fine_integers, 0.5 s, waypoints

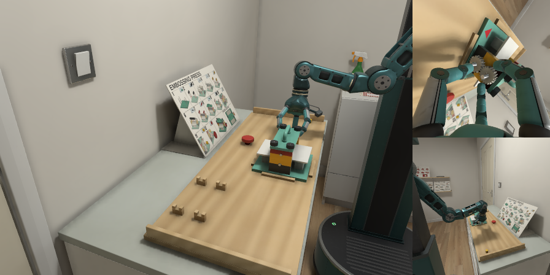R 280 -432 89, 74 -3 -67, 67 -2 74, 47, tips 0 -26 153, 30 17 155, -31 18 156. Base. Camera 1312 -329 528, -83 -36 -42, -39 92 -1
28047,-43249,8930,17531,16918,7521,4716,0,-2570,15256,2993,1728,15484,-3063,1768,15568,0,0,0

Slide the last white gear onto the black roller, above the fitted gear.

28291,-43237,8892,17573,17082,7490,3991,0,-2551,15251,2459,1420,15529,-2712,1552,15468,-17,0,10
